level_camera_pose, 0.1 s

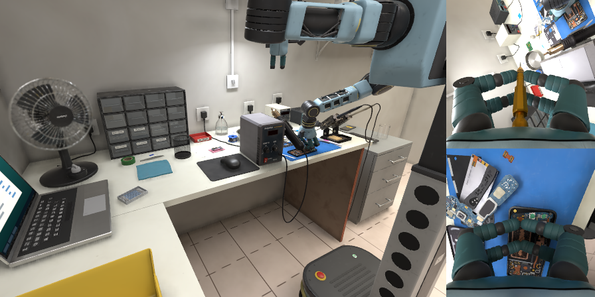R 413 459 1075, 9 98 20, 57 12 -81, 0, tips 19 -8 109, 19 8 109, -19 5 107, -19 -5 107. L 222 44 1000, 13 72 68, -13 70 -71, 4, tips 19 10 109, 19 -11 109, -19 -6 107, -19 6 107. Base. Camera 1214, -1 39 92, 100 2 0
R603615519509598520557512419000t500500500i500500500m500500500r500500500 L555511500513572568487570429004t500500500i500500500m500500500r500500500 B500500500

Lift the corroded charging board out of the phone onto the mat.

R603615518508598520560512421000t500507495i500487486m500492493r500509493 L556511500513572568487569429000t500496497i500507495m500504497r500496497
